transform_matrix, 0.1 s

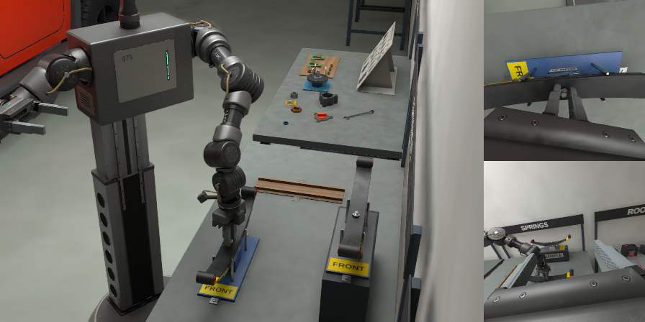R 436 -428 574, 75 66 -7, 66 -75 6, 110. L 565 -4 102, 0 0 -100, -32 95 0, 16. Camera 1709 -862 1169, -69 54 -49, 62 78 0
right matrix: 0.012 0.662 0.749 0.436 0.092 -0.747 0.659 -0.428 0.996 0.061 -0.070 0.574; gripper: 0.110
left matrix: -0.948 -0.320 -0.003 0.565 -0.320 0.948 0.000 -0.004 0.003 0.001 -1.000 0.102; gripper: 0.016

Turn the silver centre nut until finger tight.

right matrix: 0.012 0.662 0.750 0.435 0.093 -0.747 0.658 -0.428 0.996 0.062 -0.070 0.574
left matrix: -0.948 -0.319 -0.002 0.565 -0.319 0.948 0.001 -0.004 0.001 0.001 -1.000 0.106; gripper: 0.027
